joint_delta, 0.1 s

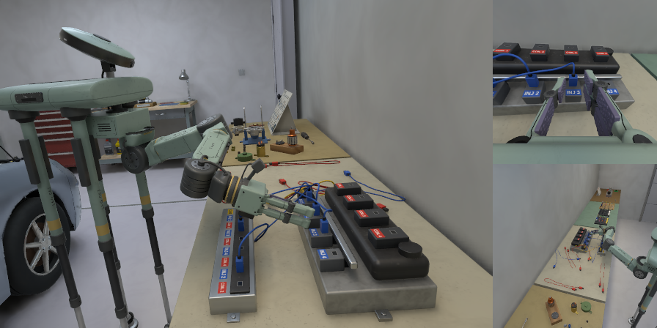R joints 4 108 102 79 139 88 -101, 887 -367 130, 92 17 -37, 21 -98 7, 31. Torso joints 592. Base. Camera 977 -1020 447, -29 91 -29, 96 28 -8

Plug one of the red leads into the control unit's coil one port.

R537522447424405552564500 B500500500
